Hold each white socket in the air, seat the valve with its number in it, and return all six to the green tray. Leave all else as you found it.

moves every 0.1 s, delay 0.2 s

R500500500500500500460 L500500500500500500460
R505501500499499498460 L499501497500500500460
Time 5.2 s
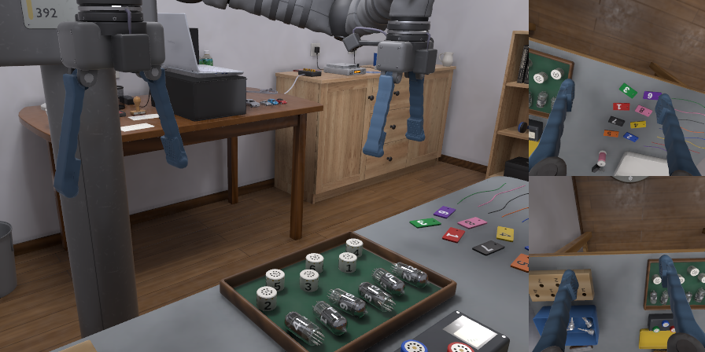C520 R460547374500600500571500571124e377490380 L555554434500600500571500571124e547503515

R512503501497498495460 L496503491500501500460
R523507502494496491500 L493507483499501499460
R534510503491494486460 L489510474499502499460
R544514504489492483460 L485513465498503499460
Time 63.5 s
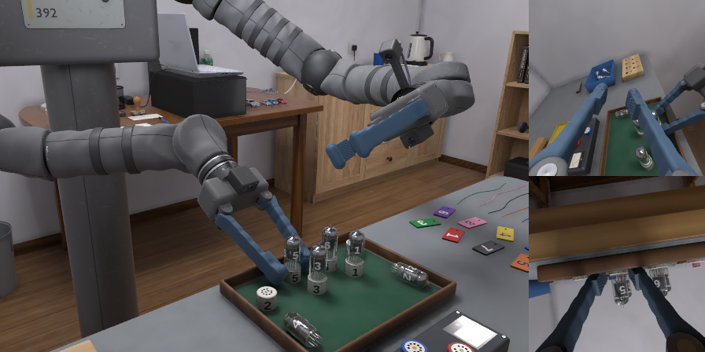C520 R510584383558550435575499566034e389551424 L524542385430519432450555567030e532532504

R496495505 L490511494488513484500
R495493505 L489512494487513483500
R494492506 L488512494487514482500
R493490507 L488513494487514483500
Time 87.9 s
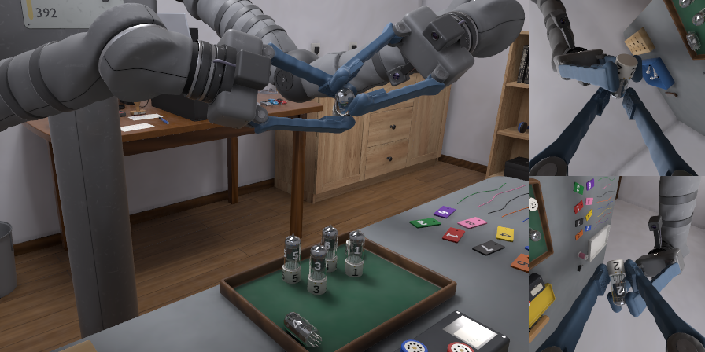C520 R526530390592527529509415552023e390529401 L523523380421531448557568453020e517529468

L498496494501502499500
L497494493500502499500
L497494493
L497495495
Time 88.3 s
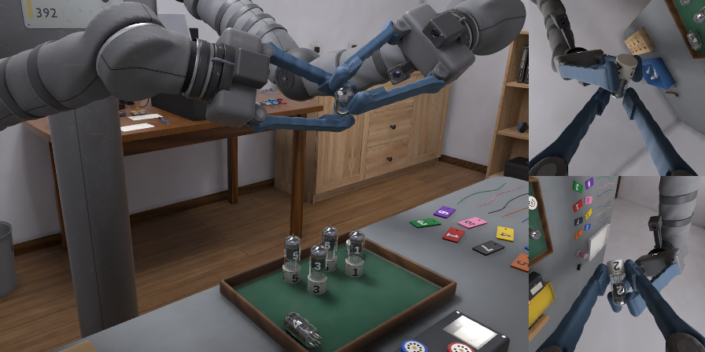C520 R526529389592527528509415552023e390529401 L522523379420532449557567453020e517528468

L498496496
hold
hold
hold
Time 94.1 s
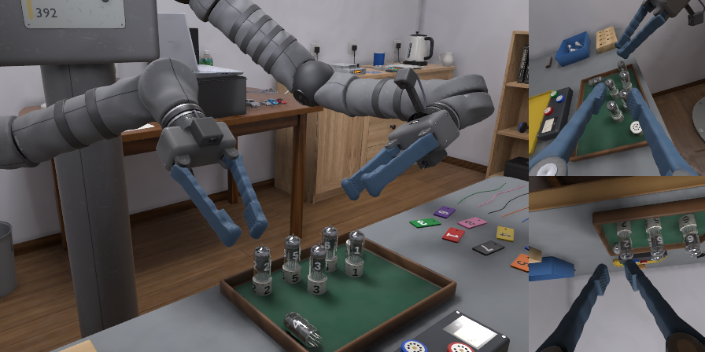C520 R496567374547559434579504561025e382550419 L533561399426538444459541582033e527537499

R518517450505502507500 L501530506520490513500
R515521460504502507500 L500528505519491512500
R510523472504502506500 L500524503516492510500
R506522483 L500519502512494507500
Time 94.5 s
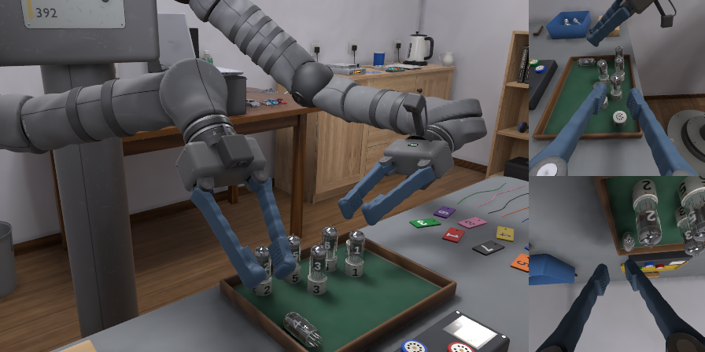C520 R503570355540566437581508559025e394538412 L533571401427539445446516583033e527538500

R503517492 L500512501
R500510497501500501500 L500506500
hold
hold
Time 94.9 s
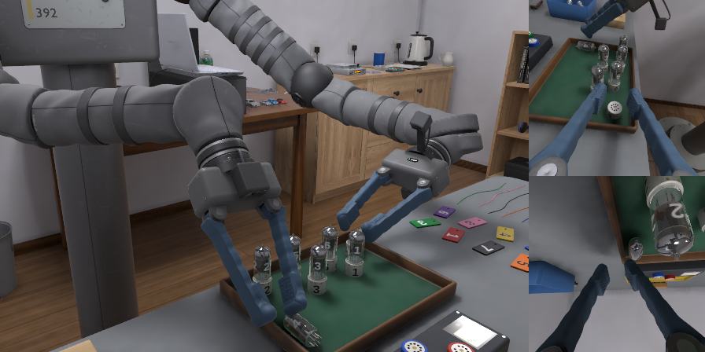C520 R505577350535570438581510558025e401532412 L533577401427540445440501580033e526538500

hold
R502503501
R503506501
R503506502
R503505502
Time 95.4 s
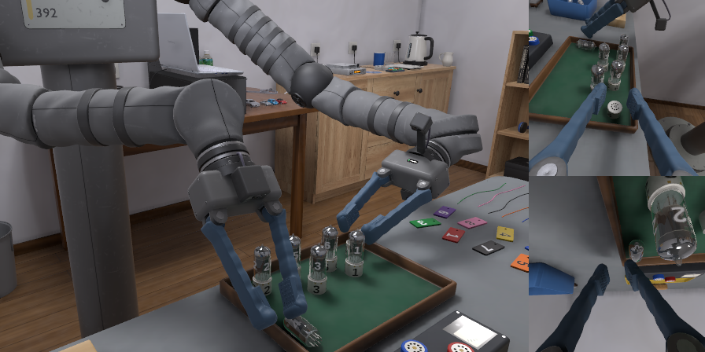C520 R505578350535570438581510558025e401532412 L533577401427541445440501580033e526538500

R506502504
R510500507
R514499510
R516500512
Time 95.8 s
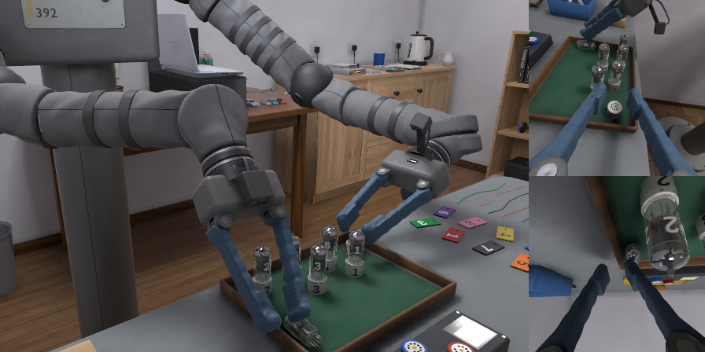C520 R506579351535570438581510558025e402532413 L533577401427541445440501580033e526538500

R516501511
R513502509
R510500507
R507497506
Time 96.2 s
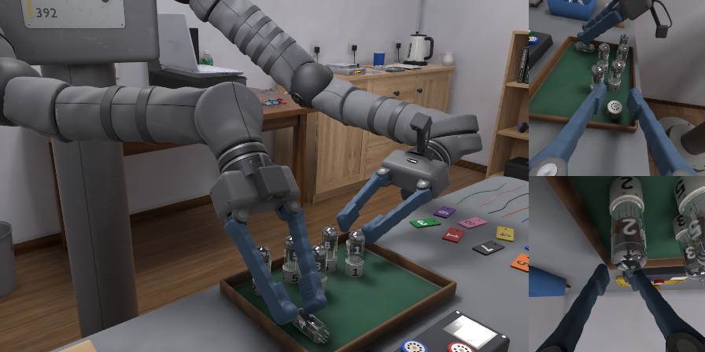C520 R511579354535570438581510558025e407530416 L533577401427541445440501580033e526538500

R503496510503500495500e493505497
R499497514506500491500
R496499513
R497500509504500495500
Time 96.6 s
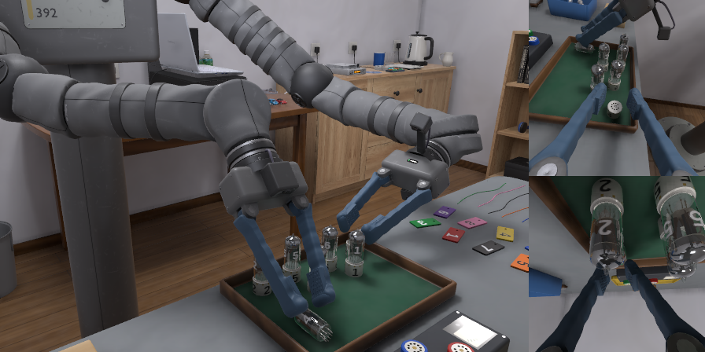C520 R513578357537570439581508558025e409528417 L533577401427541445440501580033e526538500

hold
R500500501
hold
hold
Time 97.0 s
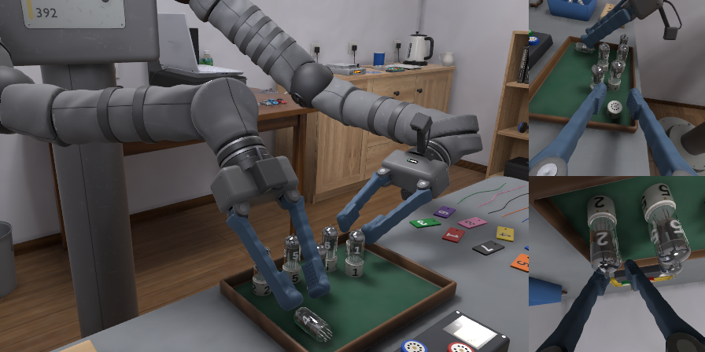C520 R512578359541571442582500558025e404533416 L533577401427541445440501580033e526538500

R500500499503500502504 L500501500503494499496
R499501499506500504500 L500501499505488496500
R499501499509500506500 L501502500506484494500
R500502501510500507500 L500501500506483494500
R500506501 L500505500504487496500
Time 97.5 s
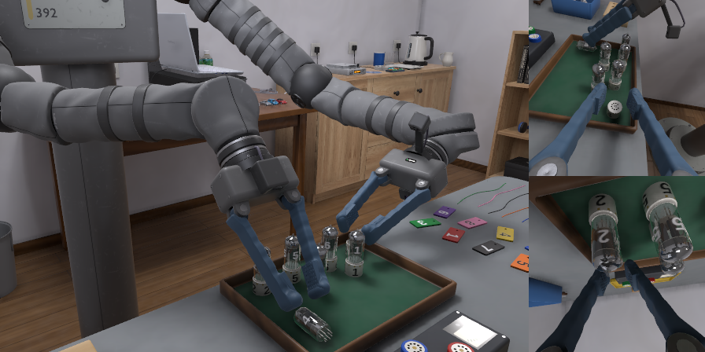C520 R512578359540573444582500558025e405531416 L533577401430543443436499577031e526539503

R500510501 L500510500
R500514501 L500514500
R500514499 L500515500e492508498
R500513500 L500513500
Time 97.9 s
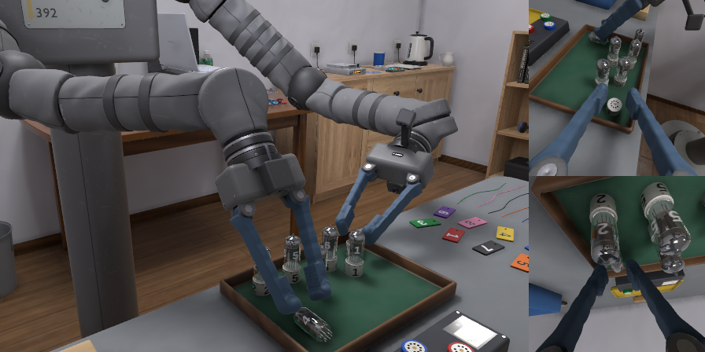C520 R512580359535579450582500558029e409527416 L533579401442550436425499567029e525542513

R500510500 L500510499
L500506500500500499500
R500503500 L500503500
hold
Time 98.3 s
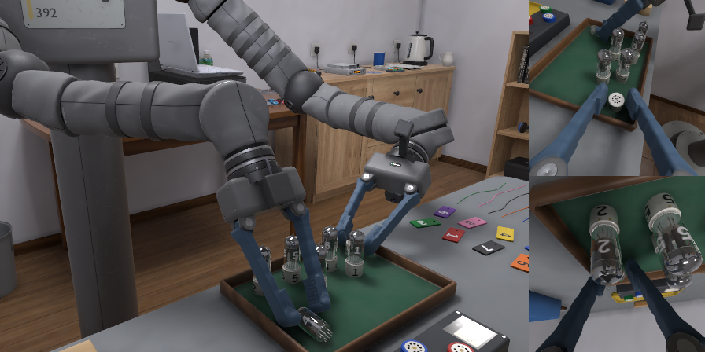C520 R512584359535580451582500558029e410527417 L533583401442550435425499566029e523544512

hold
R500500500500500500471 L499501500500500500471
hold
hold
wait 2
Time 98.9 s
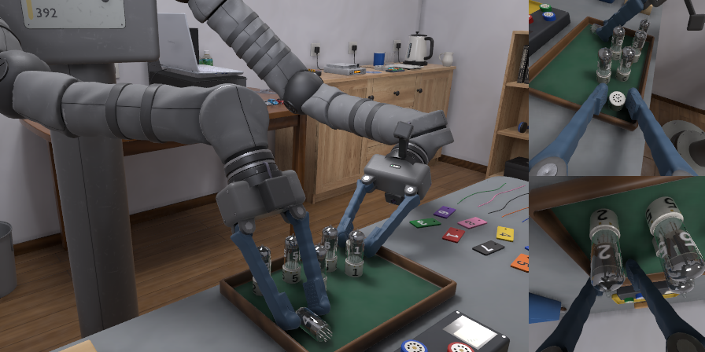C520 R512585359535580451582500558029e410527417 L533583401443550435425500566029e523544512

hold
hold
L500501500
hold
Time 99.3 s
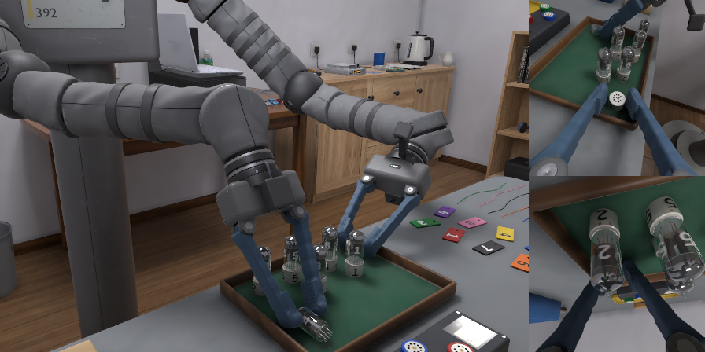C520 R512585359535580451582500558020e410527417 L533583401443550435425500566026e523544512

hold
R500493500 L500497500
R500487500501500500500 L500494500
R500481501503502498500 L500488500
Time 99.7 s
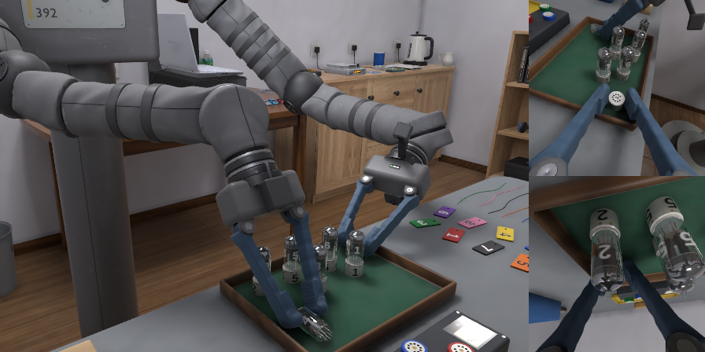C520 R512585359535580451582500558020e410527417 L533583401443550435425500566024e523544512

R500480501507505496500 L500484500
R500482502511508494500 L500479500
R499483502515511492500 L500477500
R499484504517513490500 L500476499499498501500
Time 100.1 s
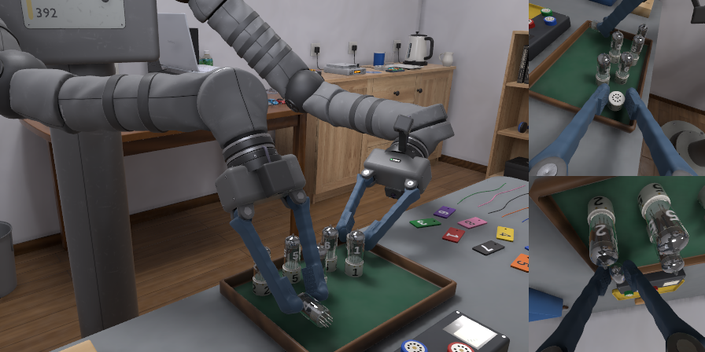C520 R512579359536581453583496556020e410527416 L533580401443550435425500566024e524544513

R498483505518514490500 L500478499498496501500
R498482507519514489500e497499496 L500480498496492501500
R498481507519514490500e494498492 L499483496495490500500
R497480508519515489500e492498489 L498485494494487500500
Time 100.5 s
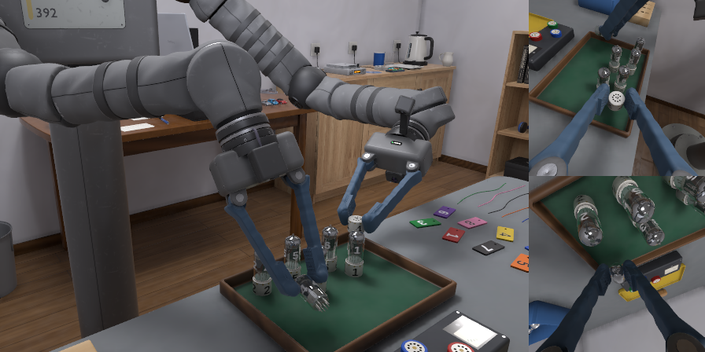C520 R512574361538585463588478541020e409526416 L533573401445549433423500564024e526542515

R497479509519514490500e492500491 L496486491494487500500
R497478510519514489500e493503494 L495487489494486501500
R497478510519514489500e492503493 L493488488494486501500
R497478510519514490500e489503491 L492489486494486501500
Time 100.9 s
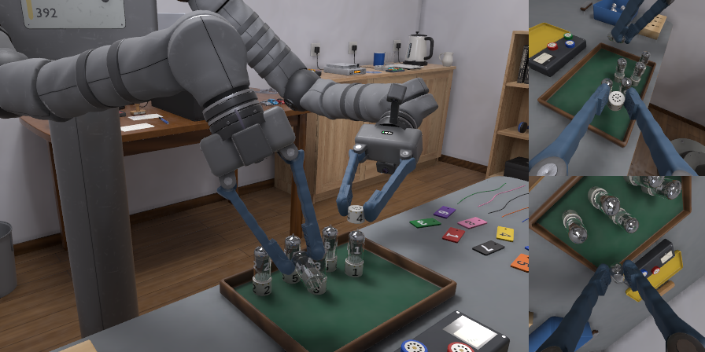C520 R511568363544586475590461520020e407526413 L532568399454545424415504553024e523544522

R497478510519514490500e490503493 L491490485494486500500
R497477511519514490500 L490491484494486500500
R497478511519514489500 L490492483494485500500e475520502
R497478511519514489500 L488493482494485500500
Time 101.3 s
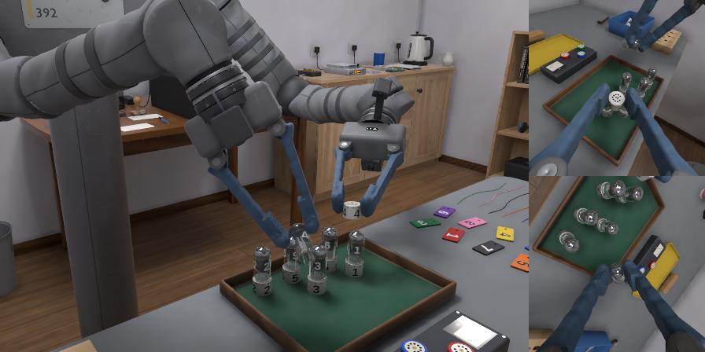C520 R510561367550585485586449497020e404527411 L530565394466540415408506539024e518549525

R497479511519514489500 L488493480494485500500
R498480510519514489500e492510502 L487494480494486500500
R498481510519514489500e488508496 L487494479494486500500
R499482509519514490500e487509496 L486495479494486500500
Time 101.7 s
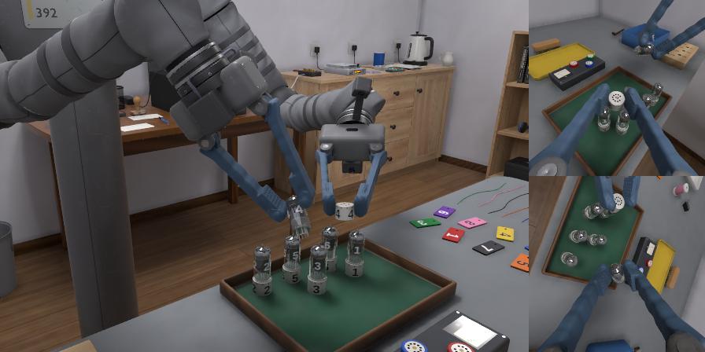C520 R509553370559581494577442473020e402530412 L526563388480535408403508524024e510555525

R499482509519514489500 L486495479494485500500
R500484509519514489500 L487496479494485501500
R500486508519514489500 L487495479493485501500e437524472
R501489507518514489500 L487496480494486500500e427522466
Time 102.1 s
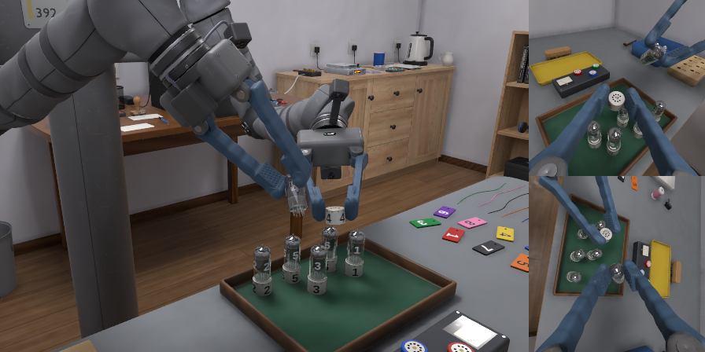C520 R508548373567574500564442449020e399533411 L522561382494529404401509508024e499562521

R501490506518514489500 L486496480494486500500e419518462
R502493505519514489500 L487497482495486500500e420511462
R503495504519514489500 L488498483495487500500e428505466
R504497502519514489500 L490499485496488500500e441500472
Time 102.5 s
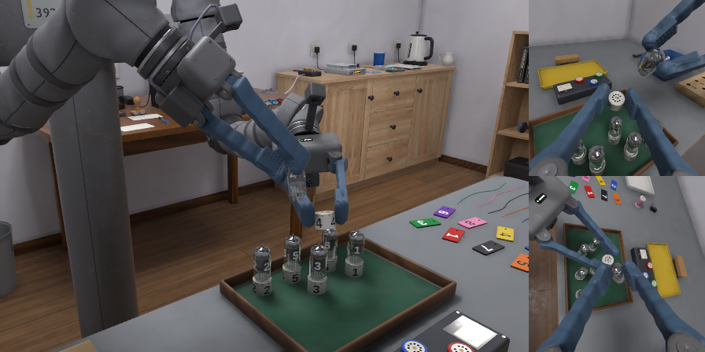C520 R509544375576565503548448429020e397538414 L518559375509522403401508493024e479569511

R504500501517513490500 L492499487496489500500e453498478
R505502500514511492500e496512512 L494498490497491500500
R505504499510509494500e495509507 L495498492497493500500
R504504499506505496500
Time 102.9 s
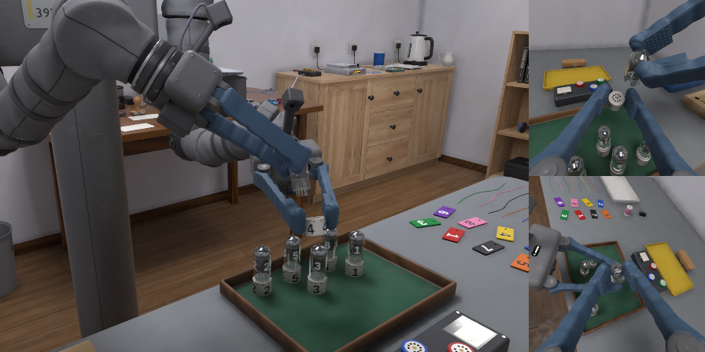C520 R510543376583555504531460414020e396543419 L515559370521517404402508480024e459570502

hold
R500501500501501499500 L499500499500499500500
hold
hold
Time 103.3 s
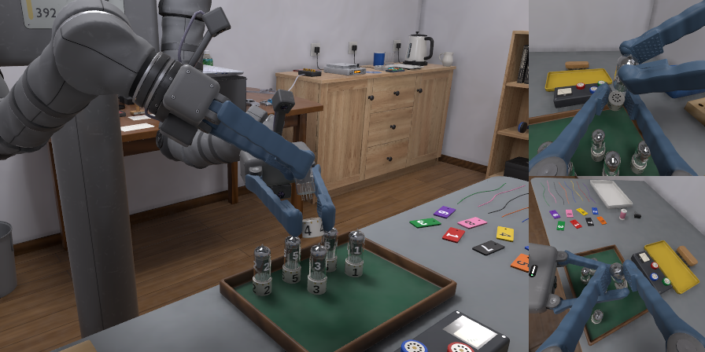C520 R511544376586551503524465410020e395545421 L514558369526515405403507475024e452569499

hold
R501504499
R502507498
R503510497
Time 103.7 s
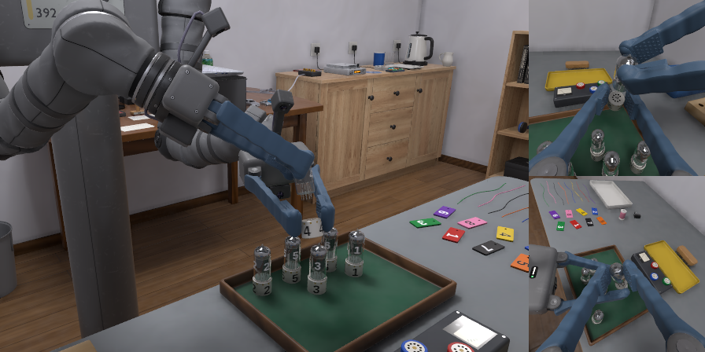C520 R511544376586551502524465409020e395545421 L513558369526515405404507475024e452569498

R502510497500501500500
R502509497
R501508497
R501507498
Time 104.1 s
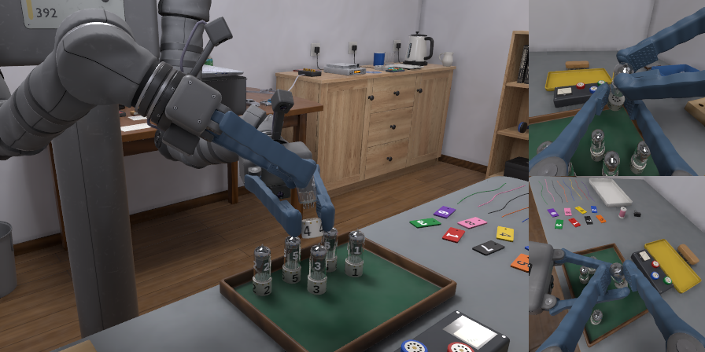C520 R512547375586551502523465409020e395545421 L513558369526515405404507475024e452569498

R501505498
R501504499
R500504499
R500505499500500501500
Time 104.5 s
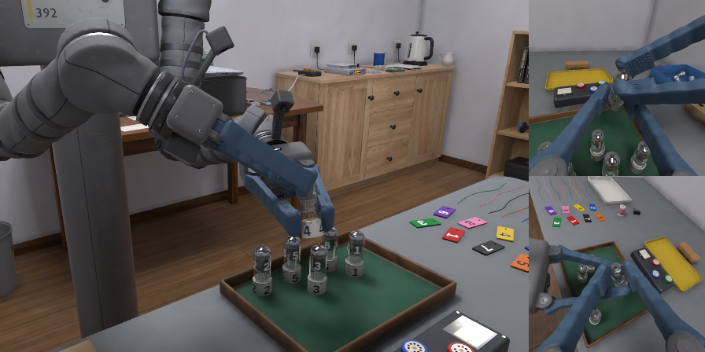C520 R512549374586551502523465409020e395545422 L513558369526515405403507475024e452569498

R500507498
R500509498
R499510498501500501500
R499509498
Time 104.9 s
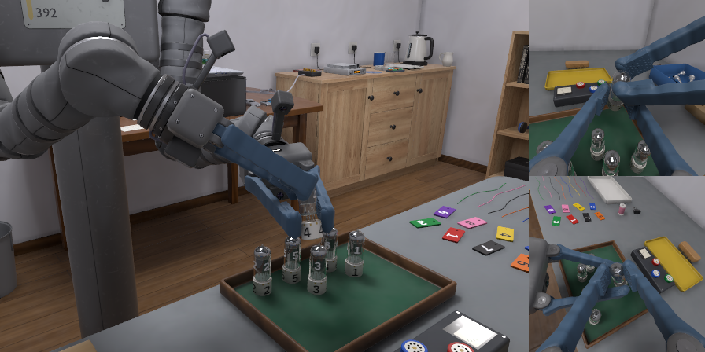C520 R512550374586552502523465409020e395545422 L514559369526516405403507475024e452569499

hold
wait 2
R499511498
R499515498501501502500
R499519497
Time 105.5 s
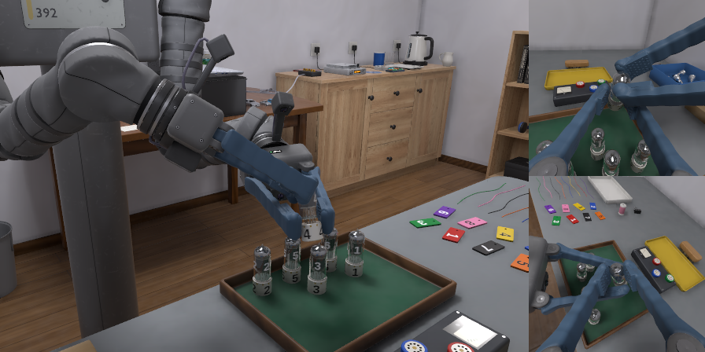C520 R512551374586551502523465409020e395545422 L514559369526516405403507475024e452569498

R499520496501501503500
R499520496
R498519496
hold
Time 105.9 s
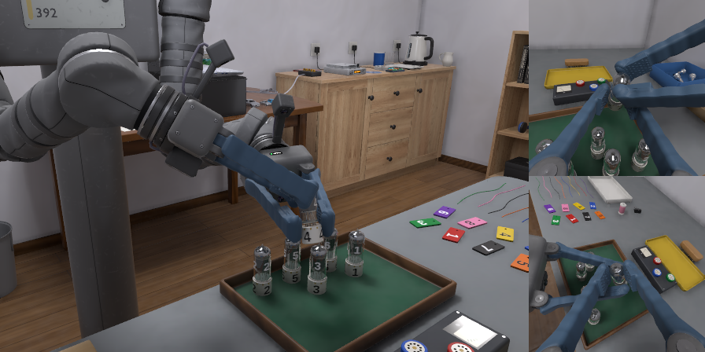C520 R512553373586551503523466409020e395545422 L514560369526517405403508475024e452569499

R498514498
R498509499
R499503500499501502500
R500497501
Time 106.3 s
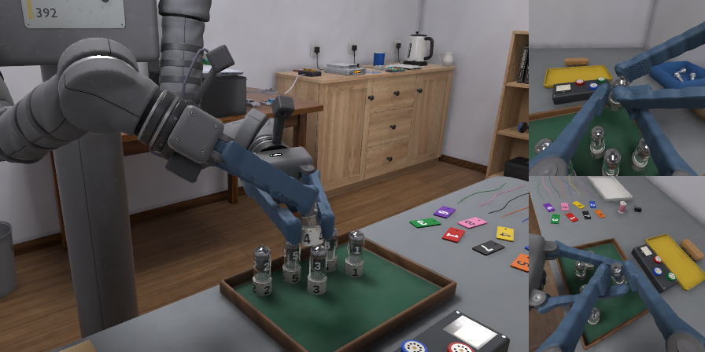C520 R512554373586551503523466409020e395545422 L514561368526517405403507475024e452569499

R500493502499500501500
R500493502499500500500
R500495502
R500497501
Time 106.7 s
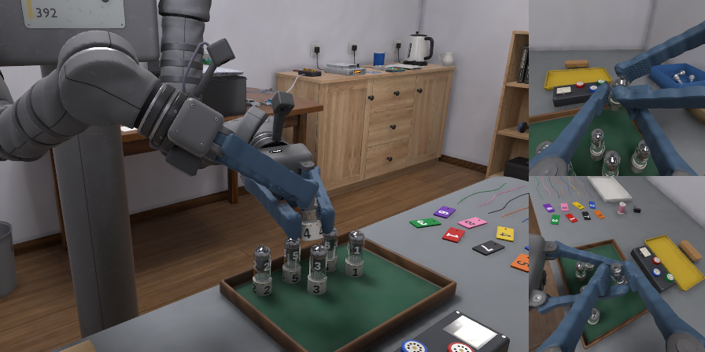C520 R512552373586551502523465409020e395545422 L514559369526516405403507475024e452569499

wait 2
R500500500
R500502500500500500510
hold
R500502500 L500502500
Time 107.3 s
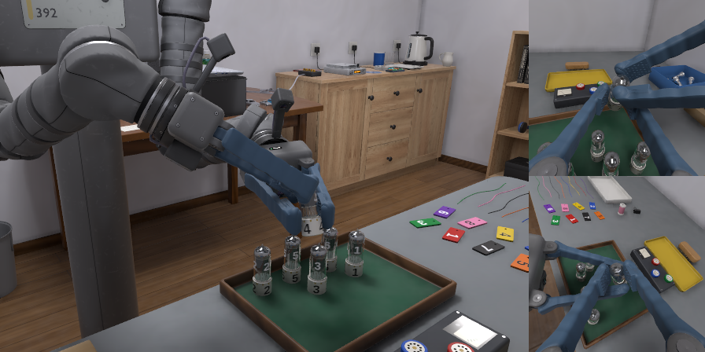C520 R512551374586551502523464409020e395545422 L513558369526515405403507475024e452569499

hold
hold
hold
L500500500
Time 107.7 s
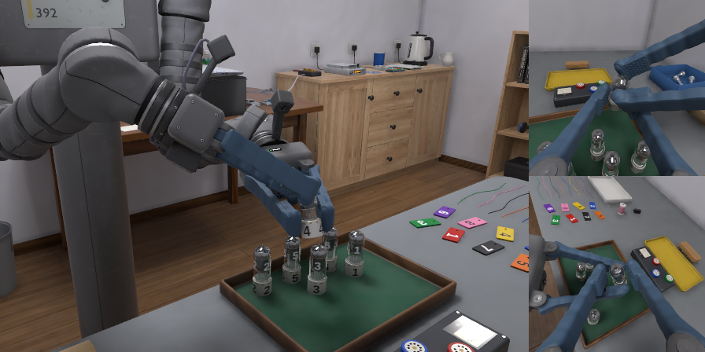C520 R512551374586551502523464410030e395545422 L513559369526515405403507475024e452569499

R499499500 L503505498
R499498500 L506510497501501500500
R498497501 L511512497503506501500
R498496501 L516510498507512501500
R498496501 L525509501510517501500
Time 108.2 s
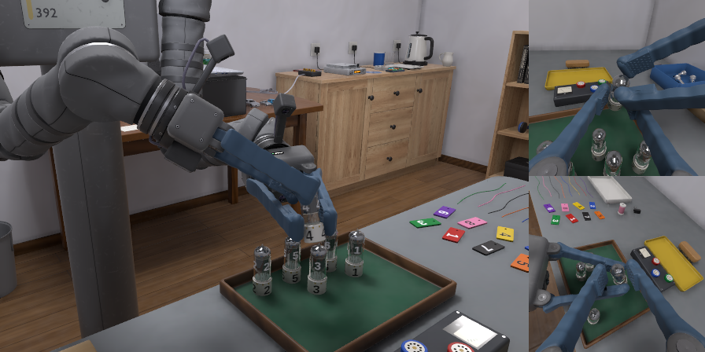C520 R512551374586551502523464410030e395545422 L515560368526516405403507475024e453569499

R498495501 L533508505512520501500
R497495501 L540508509512521501500
R497494502 L544509512512522502500
R496494502 L546512514513522502500
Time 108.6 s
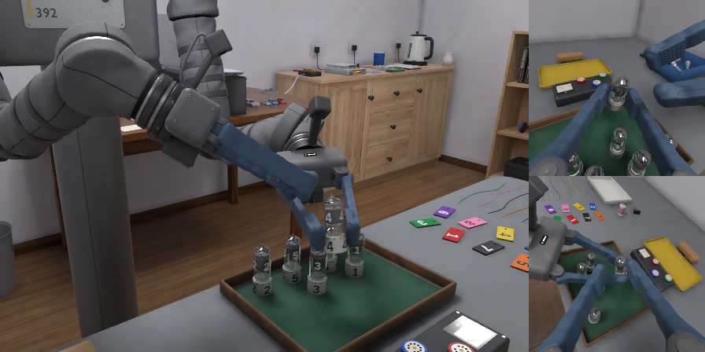C520 R511550374586551502523464409030e394545422 L522563368509525404401508493024e472569501

R496493502 L546515515513522502500
R496493502 L542519515513522501500
R496493502 L537522514512521501500
R497493502 L527524511511519501500
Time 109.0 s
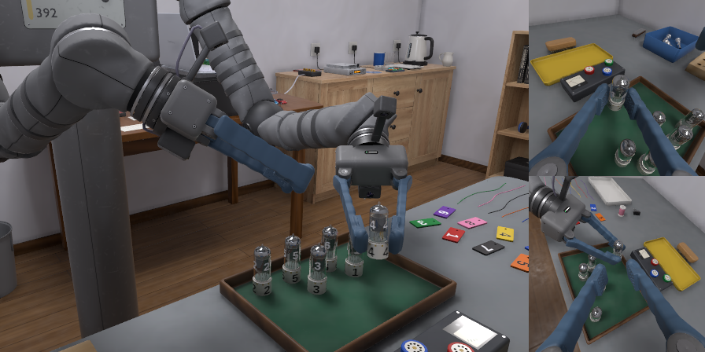C520 R510548375586551502523464409030e394546422 L536568372486539409402505517024e500560503

R497494501 L517525508509516501500
R497494501 L508525505507511501500
R498495501 L503525502504506500510
R498495501 L501521501
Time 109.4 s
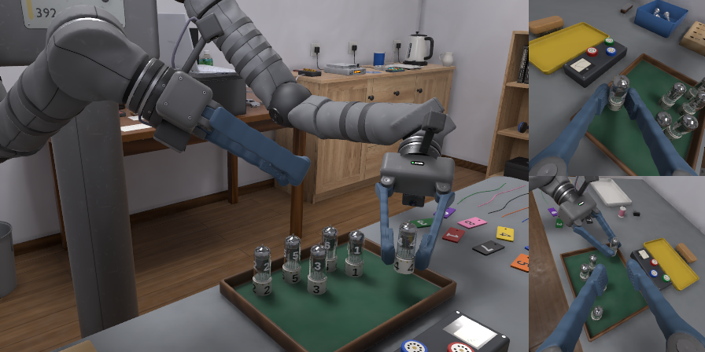C520 R509546375586551502523464409030e393546421 L544576376468548418407501538024e515548497

R498496501 L499517500
R499497501 L500510500
R499498501
hold
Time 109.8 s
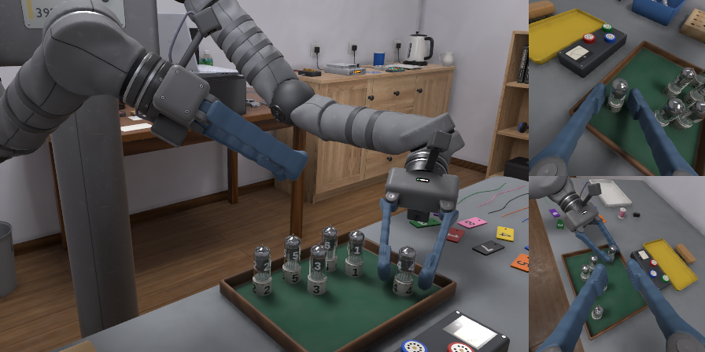C520 R508544375586551502523464410030e393546421 L545582376465550421409500541034e516546493

hold
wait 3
L502496504
L504491508
L507484515
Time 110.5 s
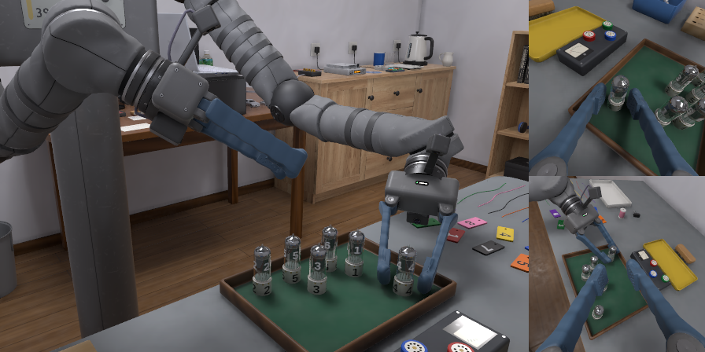C520 R508544376586551502523464410030e393546421 L545583376465550421409500541034e515547493

L508477519
L509468521
R500500500500500500530 L509459520500500501526e513494520
L507457517
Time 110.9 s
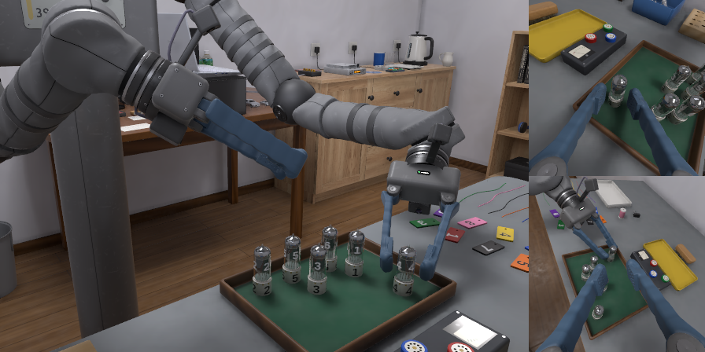C520 R508544376586551502523464410030e393546421 L546579380465550421409500541034e517547497

L505457514
L504462511500501500500
L503468508
L502479505
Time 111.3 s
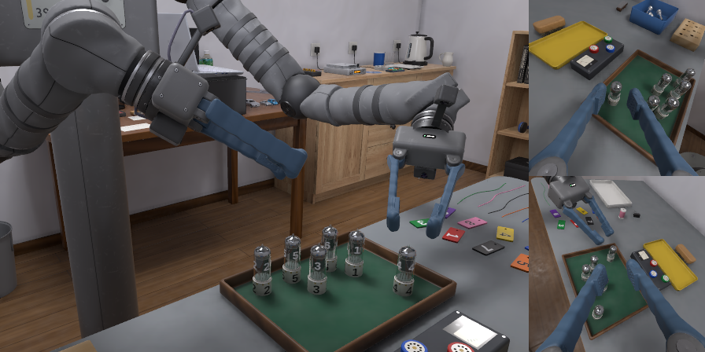C520 R508544376586551502523464410031e393546421 L549566386465550421408500540034e521544503

hold
hold
hold
hold
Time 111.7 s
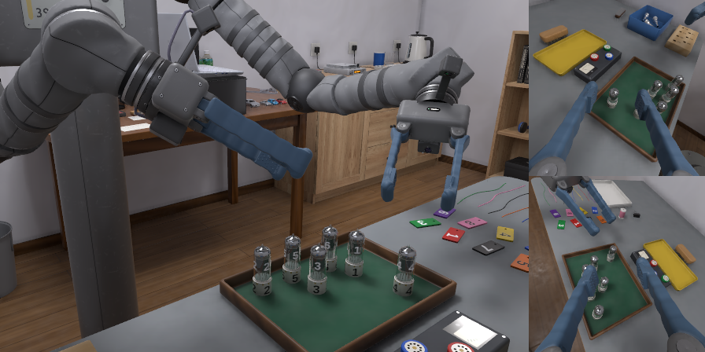C520 R508544376586551502523464410060e393546421 L550558388465550421409500541060e524542506

hold
hold
hold
hold
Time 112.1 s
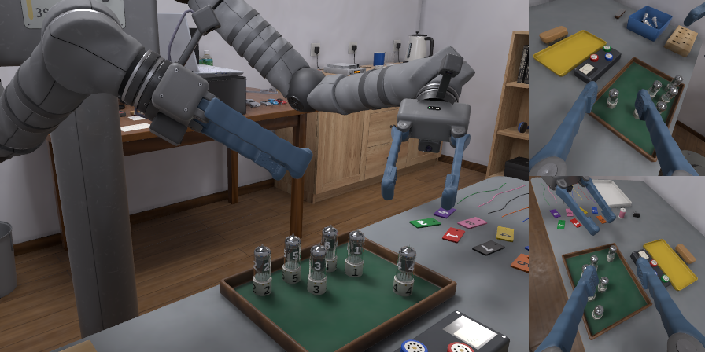C520 R508544376586551502523464410060e393546421 L550558388465550421409500541060e524542506

hold
hold
hold
hold
